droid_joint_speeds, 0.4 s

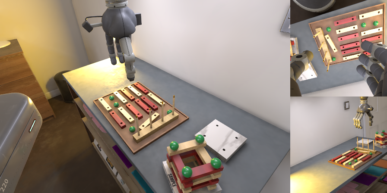R joints -22 16 24 117 -21 55 -62, 388 325 287, -1 3 -100, -13 99 4, 99, tips 0 -68 176, 30 55 178, 0 55 178, -30 55 178. Torso joints 848. Base. Camera 366 -195 531, 12 79 -60, 98 -20 -6

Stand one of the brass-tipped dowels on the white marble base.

[0.18, 0.02, 0.02, 0.18, 0.12, -0.25, -0.30, 0.57, 0.000, 0.029, 0.001, 0.000, -0.036, 0.000, 0.000, -0.036, 0.000, 0.000, -0.036, 0.000, 0.000, 0.000, 0.000, 0.000]
